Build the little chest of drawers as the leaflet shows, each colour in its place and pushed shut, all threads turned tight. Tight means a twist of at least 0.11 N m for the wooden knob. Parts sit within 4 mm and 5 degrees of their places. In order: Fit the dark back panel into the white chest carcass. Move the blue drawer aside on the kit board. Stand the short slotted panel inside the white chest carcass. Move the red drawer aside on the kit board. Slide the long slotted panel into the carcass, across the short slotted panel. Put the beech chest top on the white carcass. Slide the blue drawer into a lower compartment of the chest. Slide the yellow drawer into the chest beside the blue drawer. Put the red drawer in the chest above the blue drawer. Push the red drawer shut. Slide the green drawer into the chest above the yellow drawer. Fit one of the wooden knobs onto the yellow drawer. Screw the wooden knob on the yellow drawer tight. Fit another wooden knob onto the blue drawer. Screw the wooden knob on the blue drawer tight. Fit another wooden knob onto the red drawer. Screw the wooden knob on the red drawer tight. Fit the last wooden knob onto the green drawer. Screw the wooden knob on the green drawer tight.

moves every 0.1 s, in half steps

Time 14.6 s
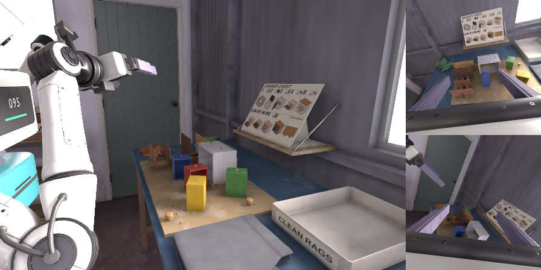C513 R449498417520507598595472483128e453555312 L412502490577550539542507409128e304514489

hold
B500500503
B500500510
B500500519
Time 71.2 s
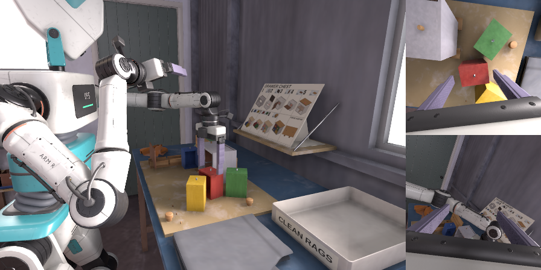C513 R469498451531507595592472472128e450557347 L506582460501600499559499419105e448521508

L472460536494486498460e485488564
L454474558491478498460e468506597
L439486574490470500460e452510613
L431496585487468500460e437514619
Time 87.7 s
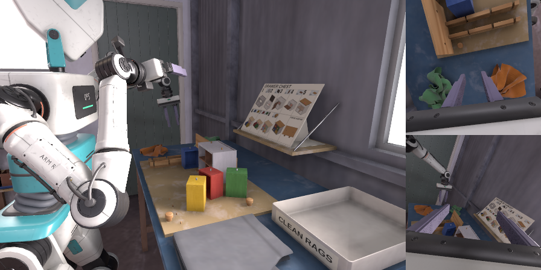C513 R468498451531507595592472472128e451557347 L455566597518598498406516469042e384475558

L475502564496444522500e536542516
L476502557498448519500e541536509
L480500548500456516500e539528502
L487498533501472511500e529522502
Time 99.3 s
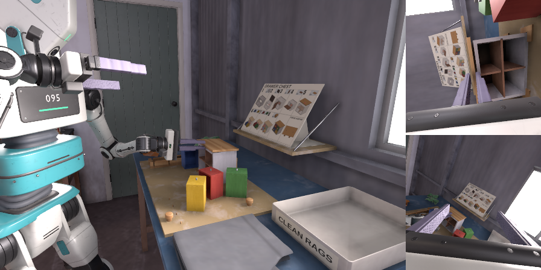C513 R450498410567507574572472437128e392557322 L501570502593510535490599496014e384582527

L500508500e487510485
L500504500e492506491
hold
hold
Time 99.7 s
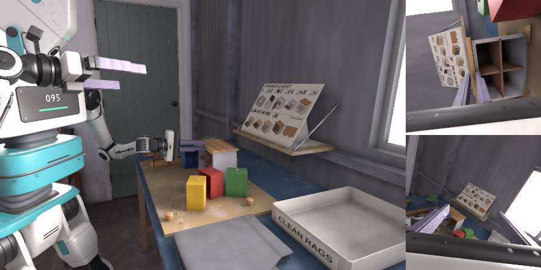C513 R450498410567507574572472437128e392557322 L501571502593510535490599496014e382583525

L494500498e491504493
L484500495e480510484
L472498493499498504500e474514477
L468494495499496512540e486510479
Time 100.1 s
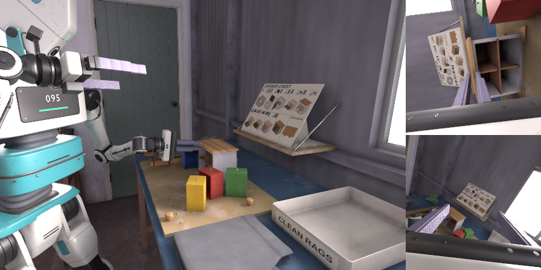C513 R450498410567507574572472437128e392557322 L496571501592513536488599496014e379585522

L471486505497492523540
L476478517494490536540
L485478529495488549540
L490484538495486555540e626496462
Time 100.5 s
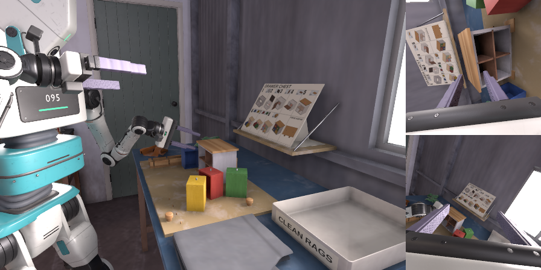C513 R450498410567507574572472437128e392557322 L492567505584536541464593491054e389587516

L492494539495488549540e615484470
L492500537494490541539e586478481
L493500538496490535500e567488451
L495500539495490532500e558506370
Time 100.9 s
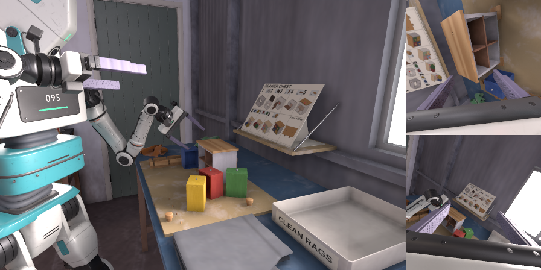C513 R450498410567507574572472437128e392557322 L490566513564562545437576484105e410584508

L493506535494492533500e557498324
L490510533496494535500e559472340
L490508535497492533500e561450383
L489512547495490542500e574426408
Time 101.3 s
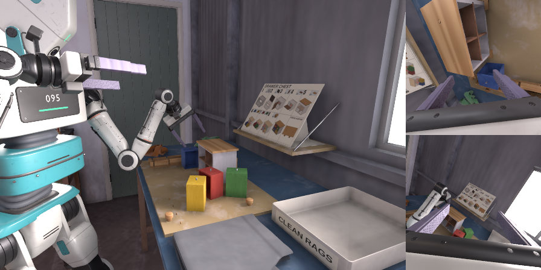C513 R450498410567507574572472437128e392557322 L489567522541581543419553475105e424578476

L485516554491490554500e586406433
L483526550490490558500e579408468
L483534545490490555500e561424497
L484538540491492547500e543446511
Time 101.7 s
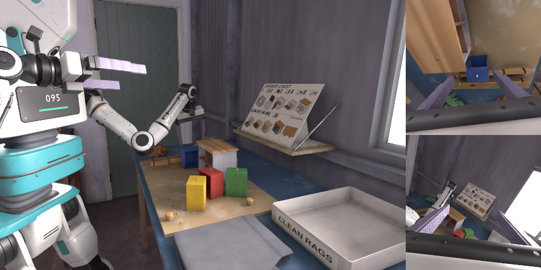C513 R450498410567507574572472437128e392557322 L486573530505593535407517468105e441559468

L487540533494494533500e525468510
L492534519498496519500e510484503
L494520511499498507500e502494497
L498510506e499498494
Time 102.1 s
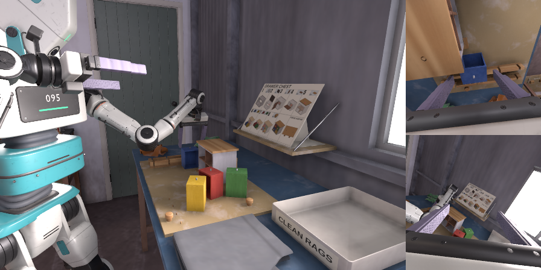C513 R450498410567507574572472437128e392557322 L484580535488594531407500465105e444554469

hold
hold
hold
L499508504
L497518508e496502492
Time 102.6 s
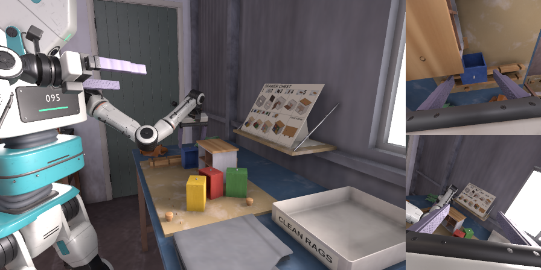C513 R450498410567507574572472437128e392557322 L484580535488594532407500465105e444554469

L496532512e495500483
L495542513502502501500e495502483
L496534512e494502488
L497520508500502500466e497498490
